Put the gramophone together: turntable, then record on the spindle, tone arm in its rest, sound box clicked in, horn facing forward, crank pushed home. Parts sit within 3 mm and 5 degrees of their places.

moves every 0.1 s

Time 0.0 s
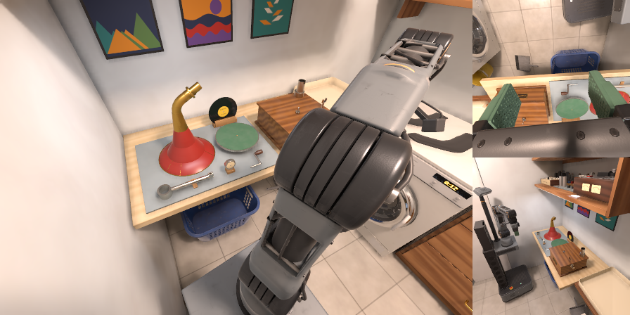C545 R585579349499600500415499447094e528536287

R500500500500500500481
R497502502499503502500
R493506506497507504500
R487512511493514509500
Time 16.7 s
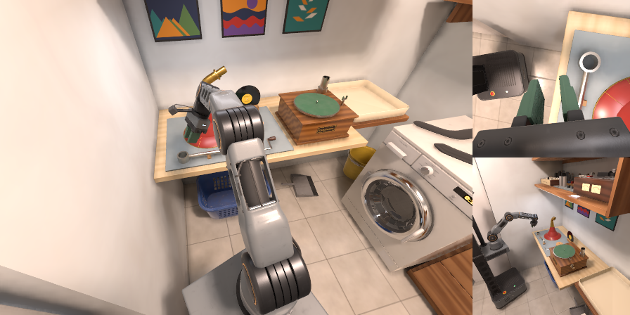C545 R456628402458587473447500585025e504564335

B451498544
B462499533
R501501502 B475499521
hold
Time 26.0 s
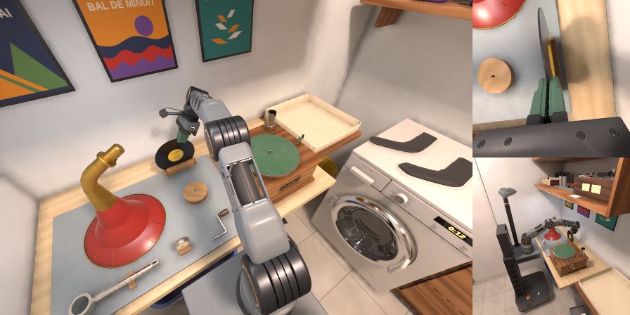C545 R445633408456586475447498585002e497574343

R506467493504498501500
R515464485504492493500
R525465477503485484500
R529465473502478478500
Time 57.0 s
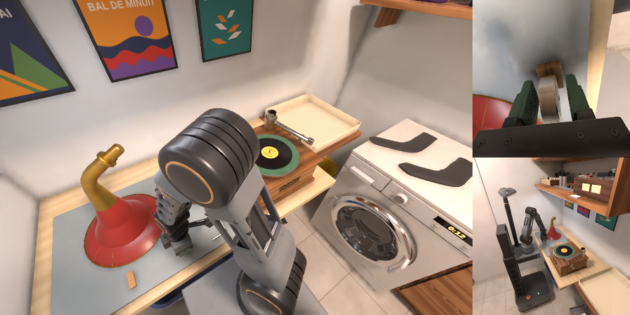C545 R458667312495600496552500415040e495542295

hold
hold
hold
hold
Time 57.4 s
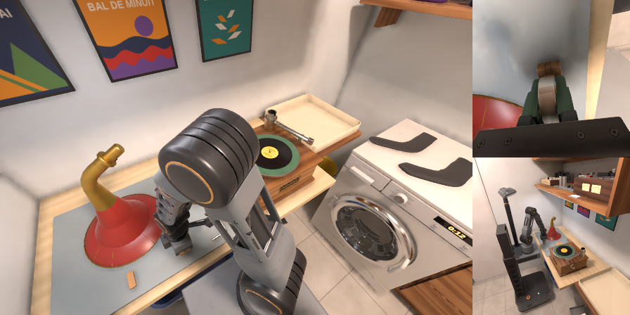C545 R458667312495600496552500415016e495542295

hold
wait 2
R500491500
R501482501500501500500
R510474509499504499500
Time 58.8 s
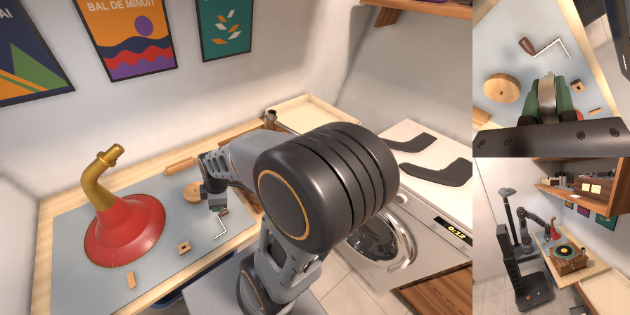C545 R491639335497600495513496401016e523535280

R547471532501517498500
R548473533501517497500
R548475534501517497500
R548477535500517498500
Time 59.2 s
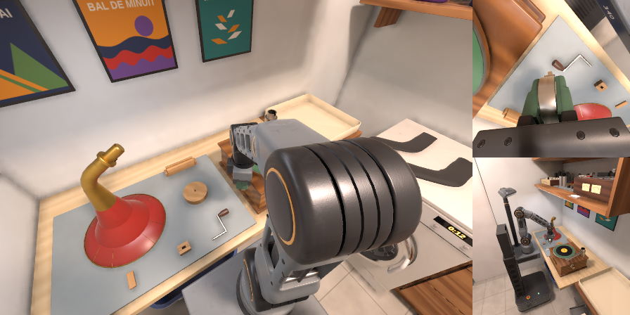C545 R510628349499600497488497401016e523536278

R548479536499516499500
R548481537499516499500
R548483537499516500500
R549486537500516500500
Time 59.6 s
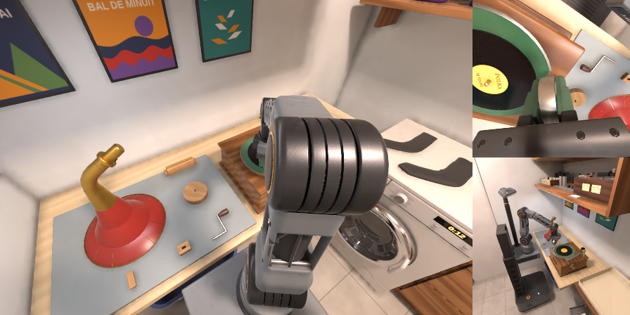C545 R528620362498600496468496405016e524536289

R550488538500515500500
R549490538500515501500
R549491539500515502500
R549493540501515501500
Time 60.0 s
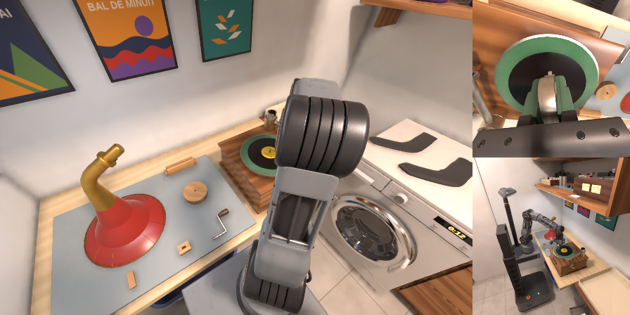C545 R551615380495600496445494416016e530540305

R549494539503514501500
R546496538504513500500
R542497534505511499500
R533499527504508499500
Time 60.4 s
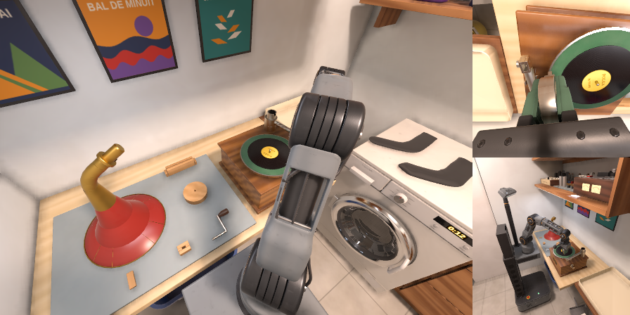C545 R568613394494600500432496427016e539547319

R522499518503506499500
R511500509502503499500
hold
hold
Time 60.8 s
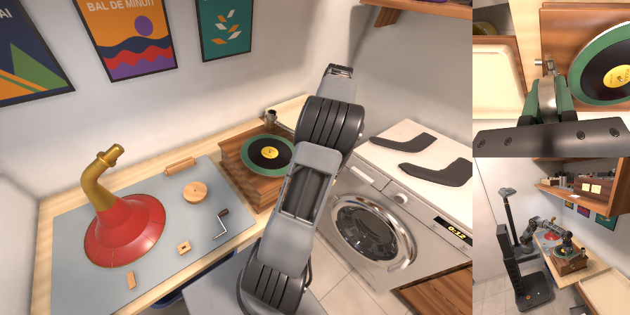C545 R576612400495600505427500432016e542551322

hold
hold
R500502500499500501500
R500504500498500503500
R500505500497500504500
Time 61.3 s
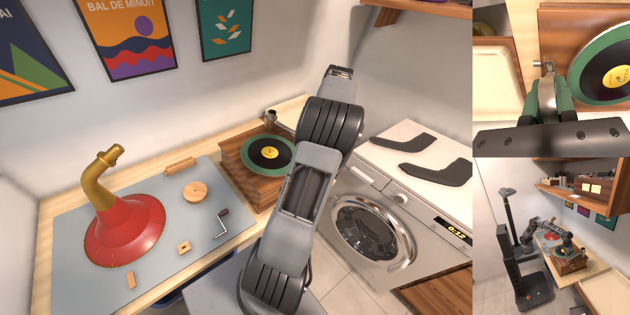C545 R576613400493600503427497432016e543551323

R501504500496500504500
R501504500496500503500
R501504500497500503500
R500504500497500504500
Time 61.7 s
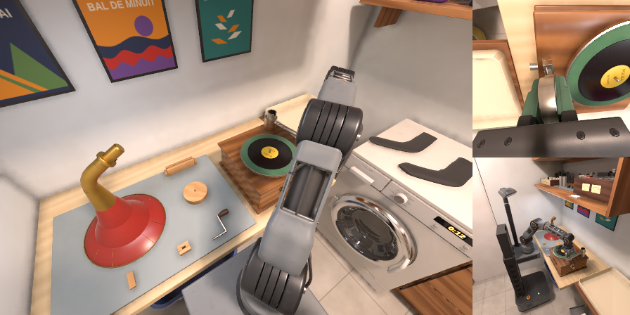C545 R577616400488599497427489432016e545554326

R500504500497500503500
R500505500498500502500
R500505500
R501503501
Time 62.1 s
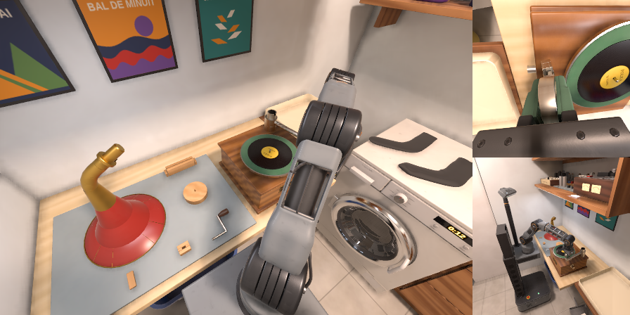C545 R577617400485599495428485432016e546556328

R502501502
R502501502
R502501502
R500501501502500498500
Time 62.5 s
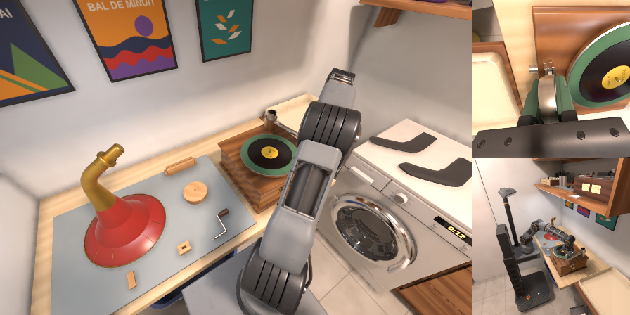C545 R577618401485599495428486432016e547557329

R499502499504500496500
R498503499505500495500
R498502499505500495500
R498501499504500496500
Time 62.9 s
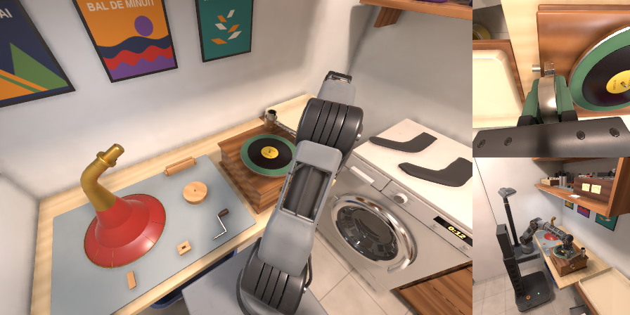C545 R577619401492600502427495432016e544553325

R498501499502500497500
R499502500502500498500
R499503500502500499500
R499503500
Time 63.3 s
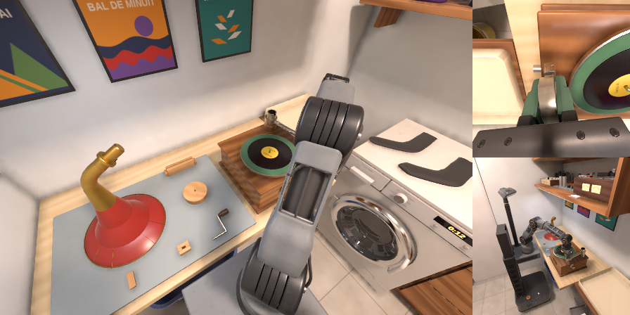C545 R576620400495600504427499432016e543552324

R499503500
R499504500
R500504500
R500505500500500500500
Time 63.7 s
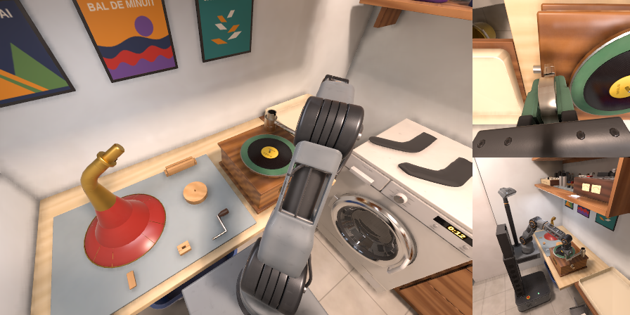C545 R576621400495600505427500432016e543552324

R500507500
hold
hold
R499506501
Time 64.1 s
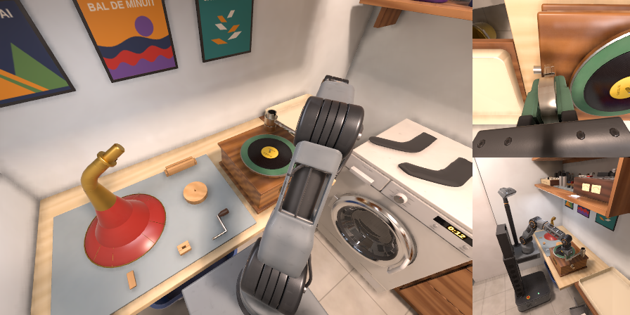C545 R577621400495600505427500432016e543551324

hold
R499506501
R499507501
R499509501
R499511501
R499512501
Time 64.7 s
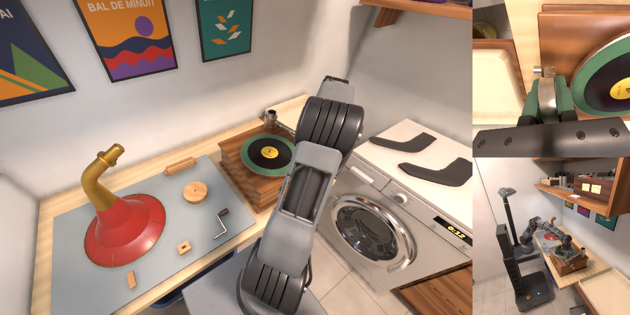C545 R577621401495600505427500432016e543552324

hold
hold
R500501502500500500500
hold
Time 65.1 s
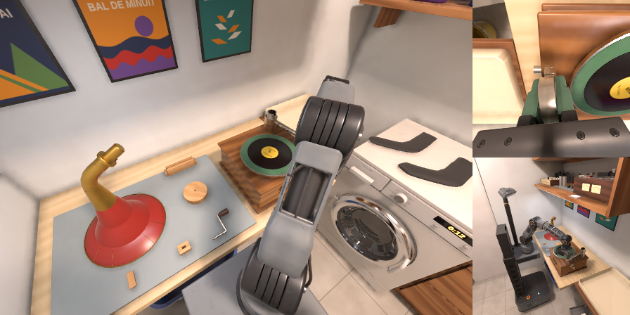C545 R577621400495600505427500431016e543551323

hold
hold
R500500501500500500500
hold
hold
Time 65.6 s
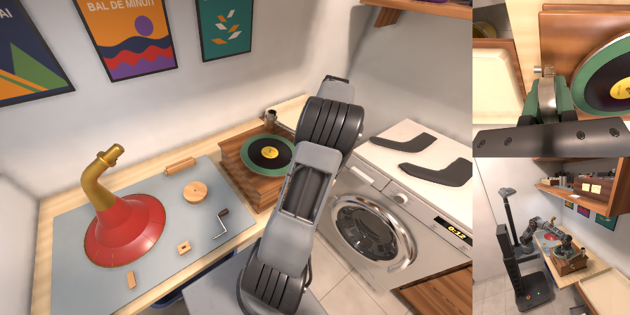C545 R577621400496600505427500431016e543552323

hold
hold
R500500500
hold
hold
hold
R500500500500500500520
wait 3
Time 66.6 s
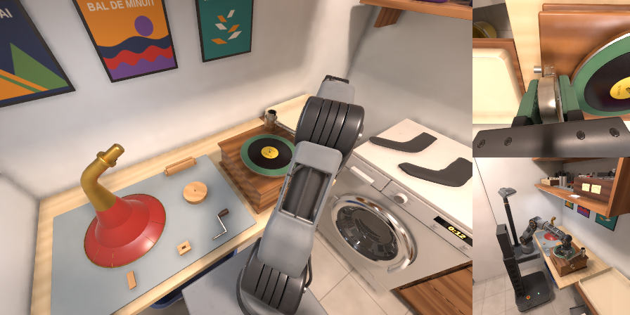C545 R577621400496600505427500431025e543551323

hold
hold
R500499500
R499496500499501500500
R497488499499501500530
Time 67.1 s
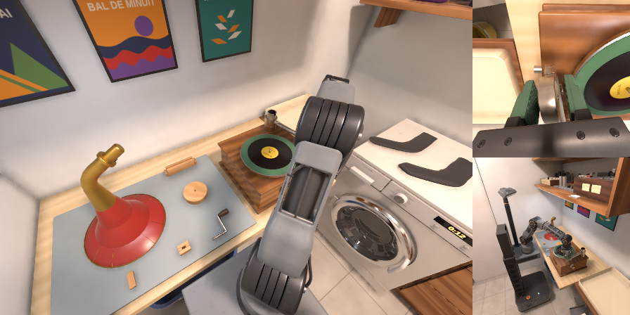C545 R577620400496600505427500432036e543551323

R493472498500502499500
R483461494500506498500
R466463488500511496500
R452472484499515495500
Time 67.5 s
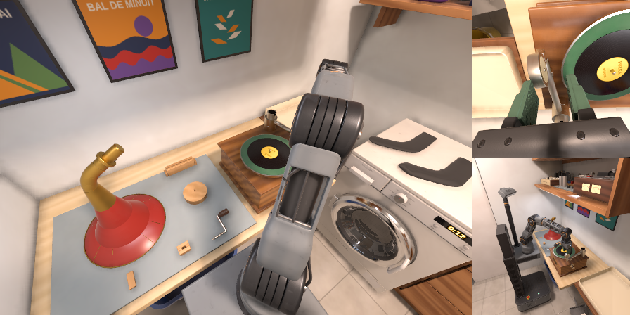C545 R569607398499600505421502438045e537546317

R444478482499516496500
R443484481499517498500
R442489481499517499500
R440491481499517499500
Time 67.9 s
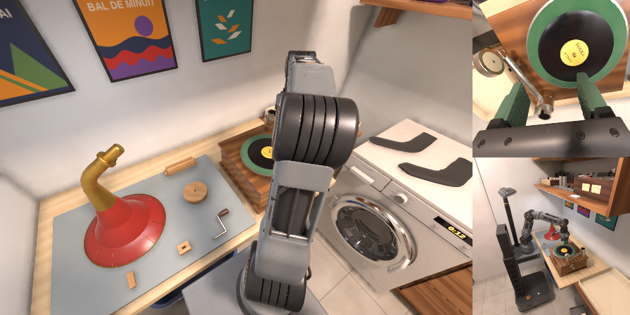C545 R548600391505600504410506457066e527540305

R439492482499517499500
R439493482500517500500
R439493482501516500500
R440493482502516500500
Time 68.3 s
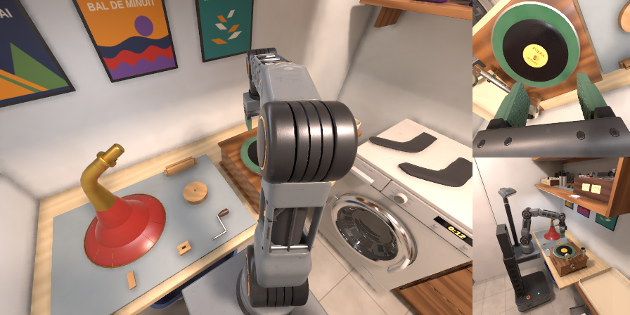C545 R520596382508600502402508483066e522537297

R440492483503517500500
R439491483504517501500
R439491483505516501500
R440490482506516501500
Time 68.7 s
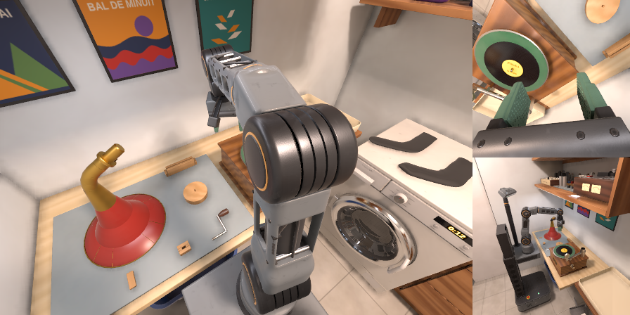C545 R497592376509599506400509504066e518536292

R440489482507516502500
R440488482507516502500
R441488481507516502500
R441488480507516502500
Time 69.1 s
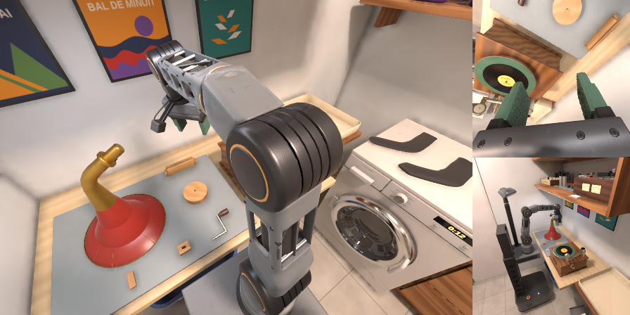C545 R469587367511598515405506531066e515537291

R442488479508516503500
R441489478508516502500
R442491477508516502500
R442495475508516501500
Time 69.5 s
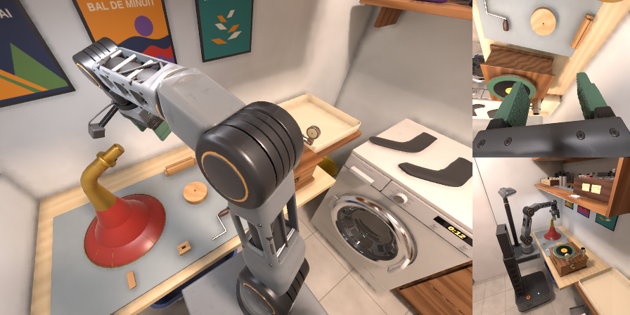C545 R445582358513596524415499553066e505539294

R443499474508516501500
R444505473508516500500
R446512473508516498500
R450518473508515497500
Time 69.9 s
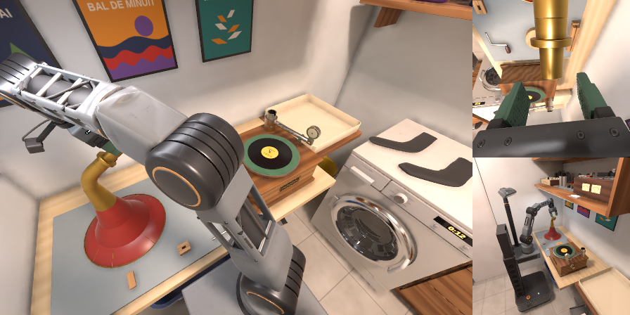C545 R424582348519593531428492569066e488545296

R455524475508512497500
R464526479506510498500
R475522486504507498500
R486515492502504498500
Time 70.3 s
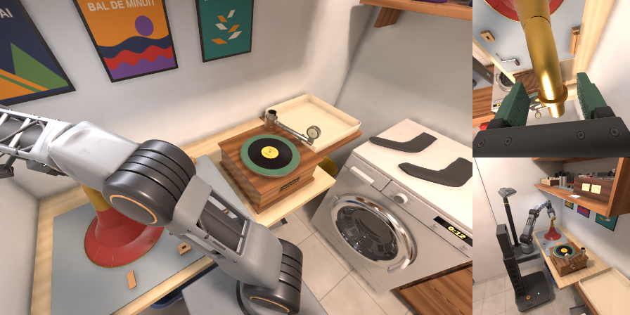C545 R406593337530588536441487580066e472556295

R494507497
R499502499
hold
hold
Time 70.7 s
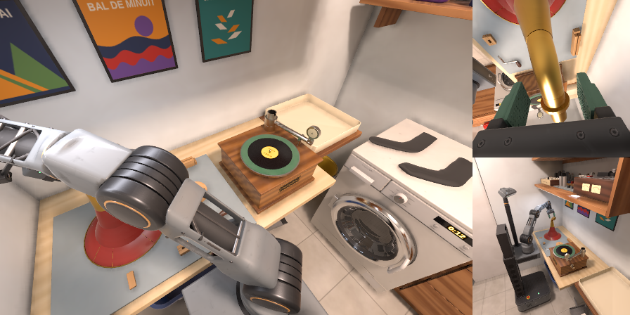C545 R404595336532588536442487581066e470558295

R505502503500499500500
R510505507
R512509509500499499500
R511511508
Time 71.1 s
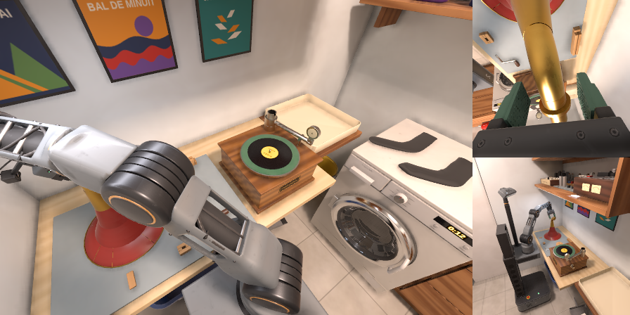C545 R408597339531588537441488580066e473555295

R508512506
R505509504
R502505503
R500502501
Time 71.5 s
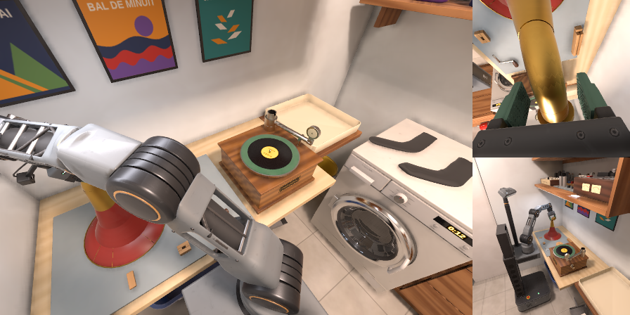C545 R410601340532587537441488580066e475554296

hold
R501500500500500500460
R500500500500500500460
R500500500500500500460
R500500500
